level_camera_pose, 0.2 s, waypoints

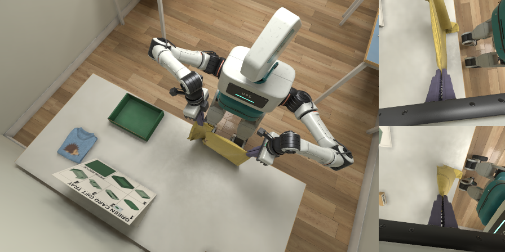R 74 830 343, 20 97 -15, 45 5 89, 3. L 305 914 222, -24 97 8, 46 4 89, 3. Base. Camera 1196, 2 93 36, 100 -3 0
R518708336520597485545505589003 L576728305476597508546504589003 B500500500

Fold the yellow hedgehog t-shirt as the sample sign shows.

R516712332516597485545506589002 L574732301479598505546506589001
